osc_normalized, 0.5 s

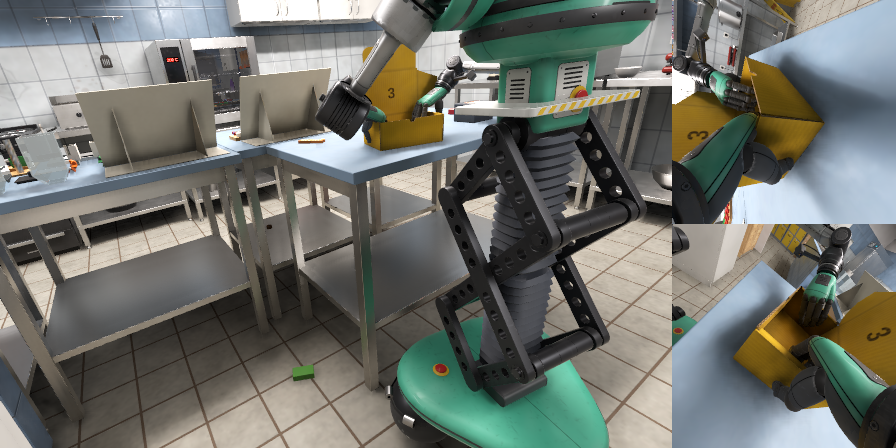R 501 -116 897, 2 7 -100, -2 100 7, 15, tips 18 34 122, 22 64 125, 4 63 124, -13 61 121, -28 83 110. L 521 98 886, 49 -10 -87, 18 98 -1, 3, tips 14 -35 123, 21 -54 125, 4 -53 125, -12 -54 121, -27 -61 109. Base. Camera -558 660 1117, 86 -32 -40, -38 -92 -9

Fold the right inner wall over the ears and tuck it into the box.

[-0.001, 0.009, -0.009, -0.174, 0.006, -0.189, 0.99, 0.000, 0.000, 0.000, 0.000, 0.000, 0.000, 0.000, 0.000, 0.000, 0.000, 0.000, 0.000, 0.000, 0.000, 0.000, 0.000, 0.000, 0.000, 0.000, 0.000, 0.000, 1.00, 0.000, 0.000, 0.000, 0.000, 0.000, 0.000, 0.000, 0.000, 0.000, 0.000, 0.000, 0.000, 0.000, 0.000, 0.000, 0.000, 0.000, 0.000]
